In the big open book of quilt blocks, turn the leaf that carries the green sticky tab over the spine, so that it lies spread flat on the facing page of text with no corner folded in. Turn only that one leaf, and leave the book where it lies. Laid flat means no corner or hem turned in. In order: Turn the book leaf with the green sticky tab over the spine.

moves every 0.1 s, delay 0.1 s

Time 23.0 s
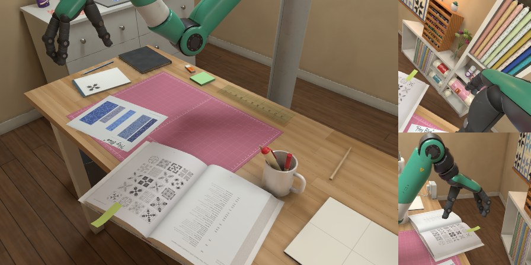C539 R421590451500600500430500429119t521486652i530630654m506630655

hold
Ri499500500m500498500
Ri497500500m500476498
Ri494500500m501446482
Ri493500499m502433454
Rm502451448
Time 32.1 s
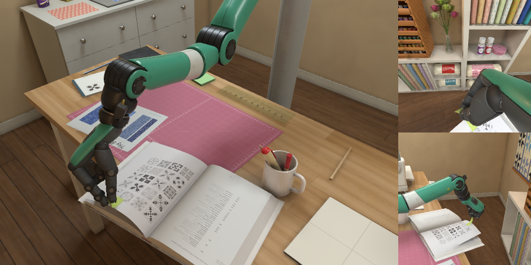C539 R444640367527588461404523485000t520549654i525565655m509556579

hold
hold
hold
R504497498501500502500
R507494496503500504500
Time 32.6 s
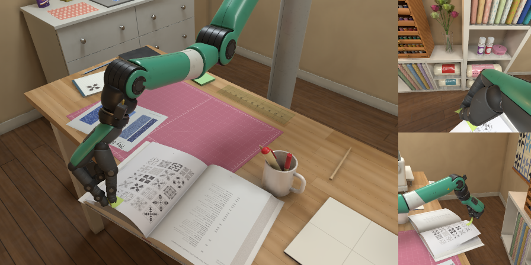C539 R444640367527588461404522485000t520549654i525565655m509556578

R512490493504500506500
R514488491505501508500
R520488488507502510500
R523488485509502511500
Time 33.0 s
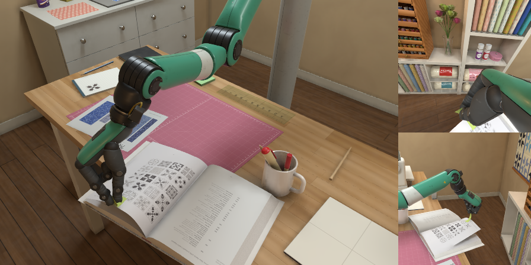C539 R450636364517593467402513487000t520549654i525564655m509556578

R526489483509502511500
R528490481509502509500
R530495480509502507500
R530498480509503505500
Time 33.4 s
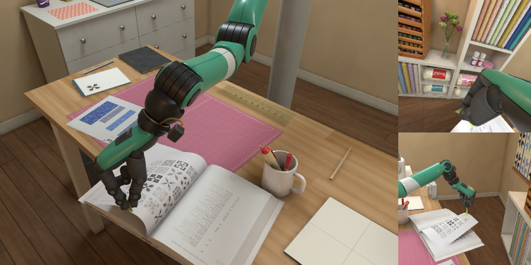C539 R461632357503598479400501490000t520549654i525564655m509556578

R529503481506503503500
R527505482503502502500
R524509486499501502500
R521510487495501501500i503483494
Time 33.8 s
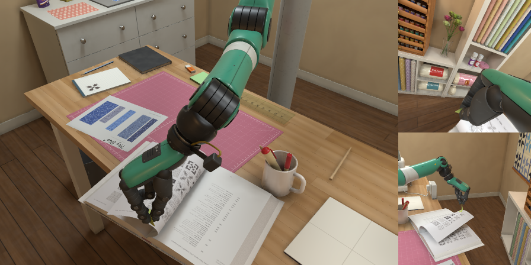C539 R473634349498599487400497494000t520549654i525564655m509555578

R517512490495501500500
R513510492496500500500
R510509495496500500500t503518494i503483494
R507506496497500500500
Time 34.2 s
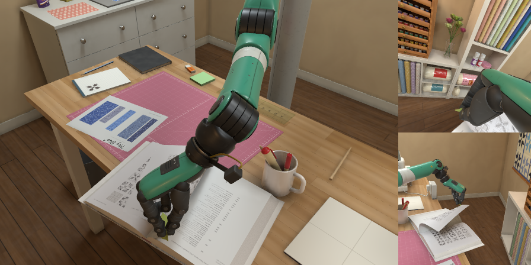C539 R480638345497598480400496495000t520549654i525563655m509555578

R503503498
hold
hold
hold
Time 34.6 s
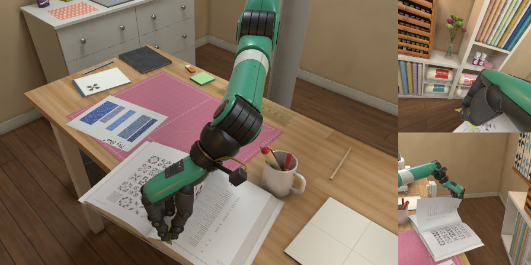C539 R481640344497598479400495495000t520549654i526564655m509555578

hold
hold
hold
hold
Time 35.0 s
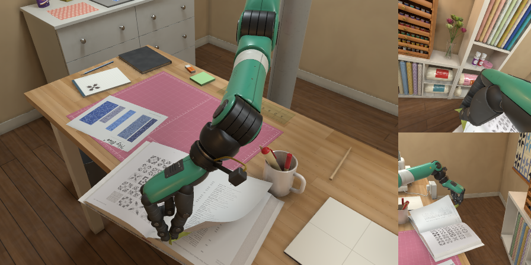C539 R481640344497598479400496495000t520549654i526564655m509555578

hold
hold
hold
hold
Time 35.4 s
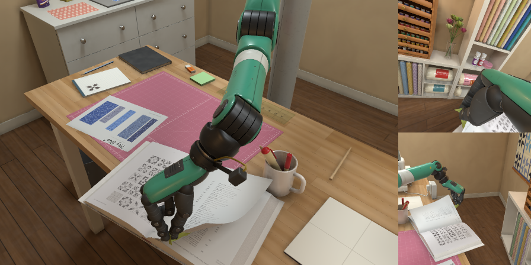C539 R481640344497598479400496495000t520549654i526564655m509555578

R501500500t503517494i503484494
R501501499499500500500t502507497i500495498m500499504
R502503499t501489499i497514500m500498509
R502503498499499500500t501478499i495525500m500499509
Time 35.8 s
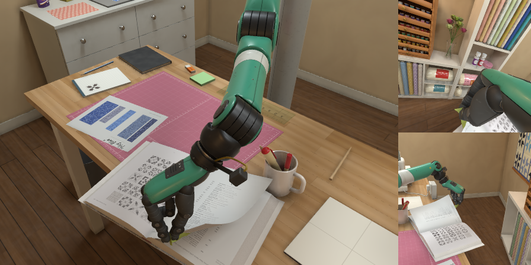C539 R481640344497597478400496495000t520548654i526564655m509555581

R502502497498499500500t502477500i496529500m500500508
R502501495497499500500t500485500i498517499m500501506
R503499490495498500500t500495500i500505499m500500504
R503495484493497500500i500499500m500500503
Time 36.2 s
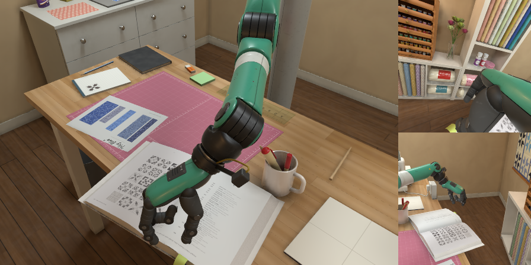C539 R482641342497597474400495494026t521526653i522591654m509554591

R505485480491497500500
R506474478491497500500
R507465480494498501500
R508459484496499501500
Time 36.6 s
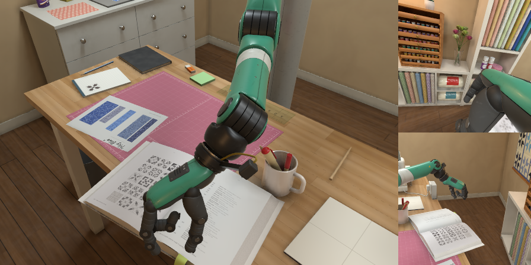C539 R484633333498593463401494490026t521526653i522591655m509554593

R510456489499500501500
R509456493
R507462497502501500500
R505471500
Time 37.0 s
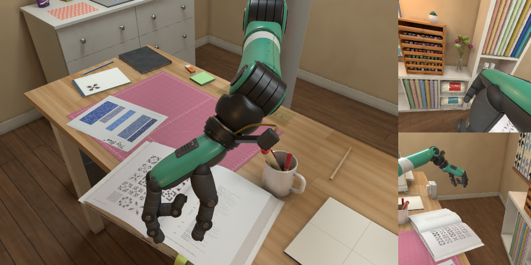C539 R488614328497592462401493490026t521526653i522590655m509554593

R504479500502501500500
R503488501
R501494500
hold
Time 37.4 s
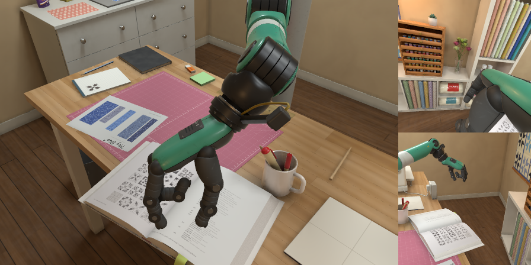C539 R490606328497593464401493491026t521526653i522590655m509554593

hold
hold
hold
hold
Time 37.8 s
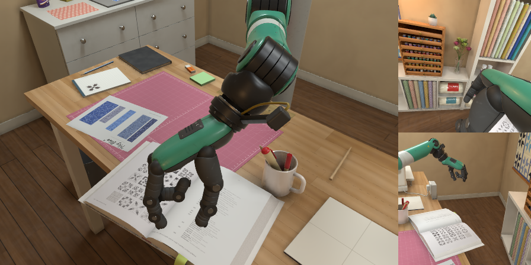C539 R490606328497593464401493491026t521526653i522590655m509554593

hold
hold
hold
hold
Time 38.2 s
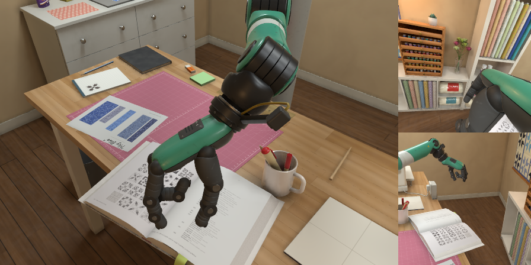C539 R490606328497593464401493491026t521526653i522590655m509554593

done
